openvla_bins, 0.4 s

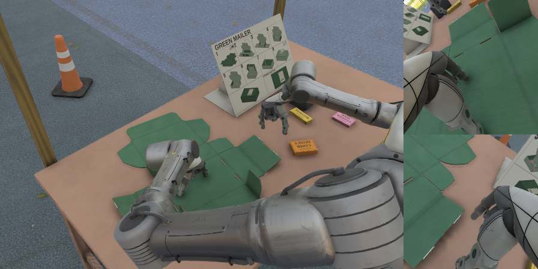R 254 -22 1292, 10 90 42, -67 -25 70, 50, tips 11 6 134, 17 97 135, 6 47 80, -11 43 72. L -26 162 1195, 0 74 68, -67 50 -55, 70, tips 9 8 134, 16 -109 135, 7 -47 81, -11 -43 71. Base. Camera 938, 0 -74 -67

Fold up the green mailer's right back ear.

71 137 134 138 139 115 124 128 128 128 128 128 128 128 128 128 128 128 128 128 128 128 128 128 128 136 128 128 128 128 128 128 128 128 128 128 128 128 128 128 128
